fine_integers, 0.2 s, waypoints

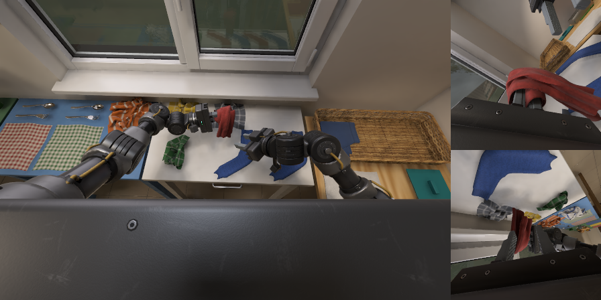R 434 -62 1014, 49 55 -68, -74 67 0, 40. L 560 -9 1005, 14 -99 10, -32 -14 -94, 4. Base. Head 0 64. Camera 112 0 1604, 43 0 -90, 0 -100 0
43387,-6172,101364,-9554,21507,4242,4048,56010,-944,100466,4839,-19563,22124,429,0,0,0,12,11206

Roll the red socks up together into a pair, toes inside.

43310,-6481,101249,-9651,21474,4286,3749,55994,-853,100345,5871,-18946,21778,508,0,0,4,8,11206
